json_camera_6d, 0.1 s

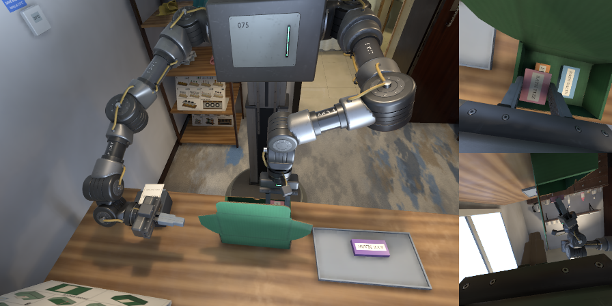R -143 200 718, 99 15 -4, 14 -72 68, 0. L 151 175 785, 4 88 48, -98 -5 18, 44. Base. Camera 817, -10 -69 -72
{"right": {"position": [-0.143, 0.200, 0.718], "rotation": [-0.071, 0.673, 0.736, 0.141, -0.724, 0.675], "gripper": 0.000}, "left": {"position": [0.151, 0.175, 0.785], "rotation": [-0.185, 0.477, -0.859, -0.982, -0.049, 0.183], "gripper": 0.044}, "base": [0.000, 0.000, 0.000]}

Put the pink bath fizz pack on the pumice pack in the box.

{"right": {"position": [-0.143, 0.200, 0.718], "rotation": [-0.071, 0.673, 0.736, 0.141, -0.724, 0.676], "gripper": 0.000}, "left": {"position": [0.136, 0.202, 0.807], "rotation": [-0.170, 0.477, -0.862, -0.984, -0.039, 0.172], "gripper": 0.042}, "base": [0.000, 0.000, 0.000]}
